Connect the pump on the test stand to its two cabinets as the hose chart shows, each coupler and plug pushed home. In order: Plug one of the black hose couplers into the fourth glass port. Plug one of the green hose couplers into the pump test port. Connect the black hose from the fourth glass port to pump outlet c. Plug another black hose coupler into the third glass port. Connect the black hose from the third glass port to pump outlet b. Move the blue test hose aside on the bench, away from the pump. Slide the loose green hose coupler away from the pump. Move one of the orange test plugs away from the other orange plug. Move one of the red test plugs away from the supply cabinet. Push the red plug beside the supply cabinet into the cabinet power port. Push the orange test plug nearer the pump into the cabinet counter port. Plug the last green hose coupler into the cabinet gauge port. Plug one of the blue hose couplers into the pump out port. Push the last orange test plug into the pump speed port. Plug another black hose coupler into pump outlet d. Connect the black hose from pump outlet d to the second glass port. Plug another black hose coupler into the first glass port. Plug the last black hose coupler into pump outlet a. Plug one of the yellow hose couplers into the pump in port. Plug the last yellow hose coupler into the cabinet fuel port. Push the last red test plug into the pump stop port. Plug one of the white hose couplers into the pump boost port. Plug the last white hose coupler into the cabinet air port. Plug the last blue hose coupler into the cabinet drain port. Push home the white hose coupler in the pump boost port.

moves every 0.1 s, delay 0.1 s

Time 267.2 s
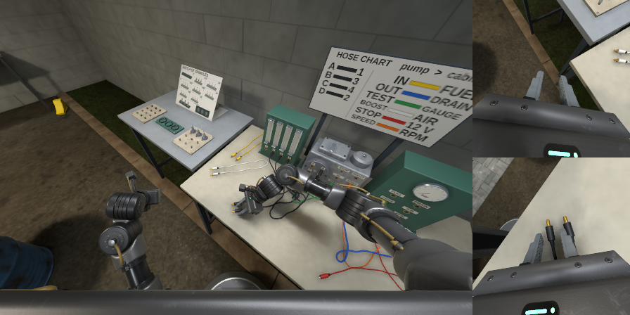C548 R504679328443582492486500599033e595616301 L416647335483577562598508517031e448647242 E500548

R500500500
R500500500500500500467
hold
hold
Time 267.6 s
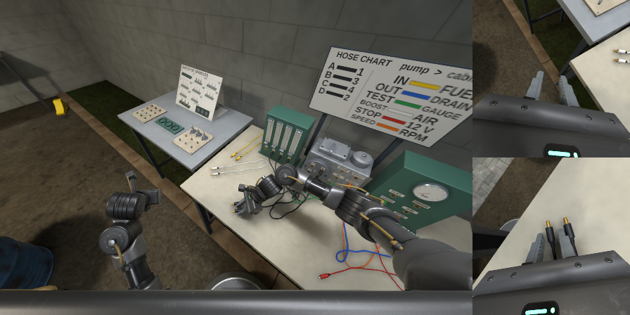C548 R504679328443582492486500599021e594616301 L416647335483577562598508517031e448647242 E500548

hold
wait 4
R501496500
R502491500
R503483502500501500500
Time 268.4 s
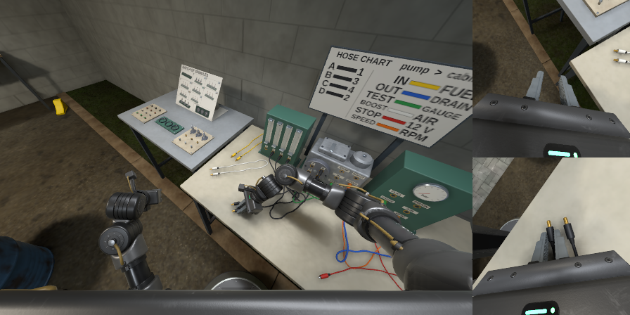C548 R504678328443582492486500599013e594616301 L416647335483577562598508517031e448647242 E500548

R503478503500503500500
R503475508500507500500
R503475512499511500500
R501477517498515500500
